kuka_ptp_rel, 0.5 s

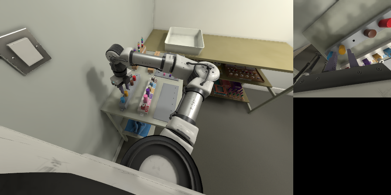R joints 23 98 -82 116 -79 94 24, 591 254 101, 0 0 -100, 94 -35 0, 32. Torso joints 539. Camera 242 20 543, 59 16 -79, 27 -96 0

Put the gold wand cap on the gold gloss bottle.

PTP_REL {A1 0.02, A2 -1.57, A3 -2.68, A4 0.63, A5 -2.57, A6 -1.77, A7 0.13}
